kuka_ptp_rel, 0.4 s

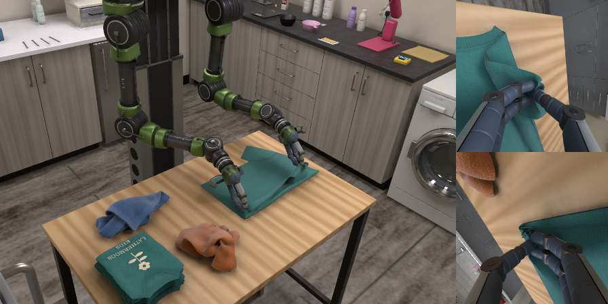R joints -28 -8 99 -75 -42 -91, 570 -91 851, 67 -1 -74, -70 32 -64, 0, tips 0 -4 145, 12 7 146, -12 4 146. L joints 3 -14 113 41 -23 127, 571 212 902, 67 -1 -74, 70 -31 64, 0, tips 0 6 144, 12 -5 147, -12 -4 146. Torso joints 637. Base. Camera 1355 -949 1851, -60 58 -56, 67 74 5

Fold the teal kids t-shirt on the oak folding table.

L: PTP_REL {A1 0.09, A2 -1.97, A3 -1.35, A4 5.92, A5 2.32, A6 -6.37}
